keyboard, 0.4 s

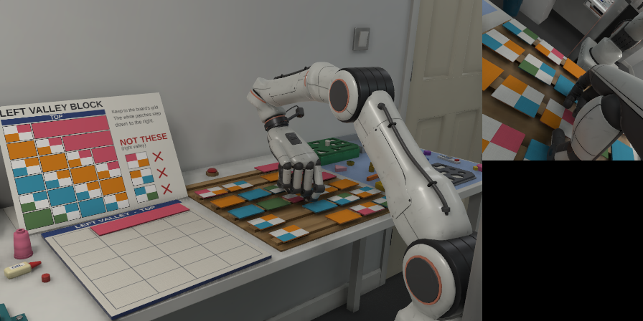R 161 469 1177, -1 100 1, 56 2 -83, 27, tips 23 32 156, 24 98 157, 9 62 105, -14 57 94, -30 56 84. Base. Camera 479, 1 30 96, 100 -2 0

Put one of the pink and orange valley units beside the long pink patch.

> r2 x16 thumb 1 4 -3 index 0 -1 -1 middle 0 0 -7 ring 0 0 -6 little 1 1 -6
